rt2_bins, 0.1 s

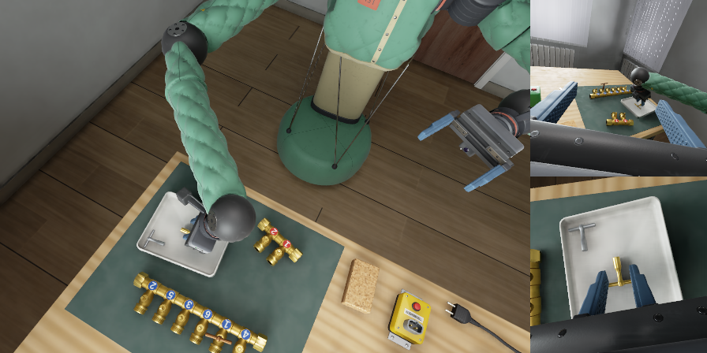R 971 -221 40, 3 -50 -87, -100 -7 0, 30. L 729 206 313, 81 -59 -7, -59 -81 3, 110. Camera 1142 -25 767, -46 -11 -88, -38 92 8

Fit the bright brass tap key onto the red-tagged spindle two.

0 128 128 124 129 126 128 184 128 128 128 128 128 128 0
